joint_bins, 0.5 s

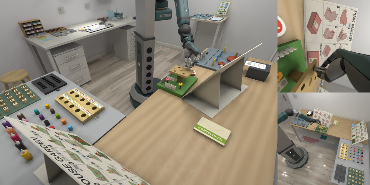R joints 102 66 75 -19 -61, -115 -740 937, -62 -41 -67, 54 -84 2, 3, tips 16 33 124, 16 59 126, 7 43 67. Torso joints 748. Base. Camera -666 -1374 1357, 27 74 -62, 94 -35 -2

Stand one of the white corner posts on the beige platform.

128 133 125 126 128 0 128 128 128 128 128 128 128 128 128 128 128 128 128
